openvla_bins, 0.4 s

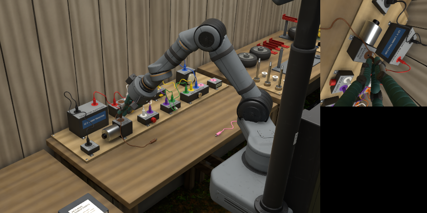R -153 21 1597, -52 50 69, -79 3 -61, 9. Base. Camera 937, 1 -87 -50

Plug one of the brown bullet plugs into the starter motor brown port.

127 136 133 126 129 126 0 128 128 128
